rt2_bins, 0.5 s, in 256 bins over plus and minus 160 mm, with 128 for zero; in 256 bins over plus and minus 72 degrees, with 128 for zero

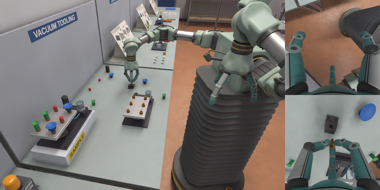R 577 -247 75, 0 0 -100, -84 55 0, 12, tips 0 -14 146, 12 7 146, -12 6 146. L 268 325 346, 0 0 -100, 0 -100 0, 142, tips 0 82 147, 71 -41 147, -71 -41 147. Base. Camera 611 817 700, -8 -81 -57, -100 10 1

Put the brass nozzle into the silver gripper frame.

0 119 196 151 128 128 156 255 128 129 128 127 127 127 130 128 127 128 129 128 128 128 128 0 128 128 128 128 128 128 128 128 128 128 128 128
